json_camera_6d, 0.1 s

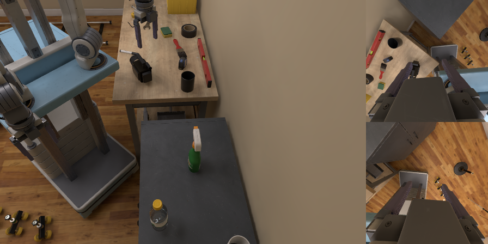R -472 88 829, -4 62 78, -64 59 -50, 80. L -148 -343 1030, -4 62 78, -64 59 -50, 80. Camera 1015, 4 -62 -78
{"right": {"position": [-0.472, 0.088, 0.829], "rotation": [0.767, 0.520, -0.376, -0.640, 0.587, -0.495], "gripper": 0.080}, "left": {"position": [-0.148, -0.343, 1.030], "rotation": [0.766, 0.521, -0.377, -0.642, 0.586, -0.495], "gripper": 0.080}}

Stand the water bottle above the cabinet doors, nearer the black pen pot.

{"right": {"position": [-0.472, 0.088, 0.829], "rotation": [0.767, 0.520, -0.376, -0.640, 0.587, -0.495], "gripper": 0.080}, "left": {"position": [-0.148, -0.343, 1.030], "rotation": [0.766, 0.521, -0.377, -0.642, 0.586, -0.495], "gripper": 0.080}}
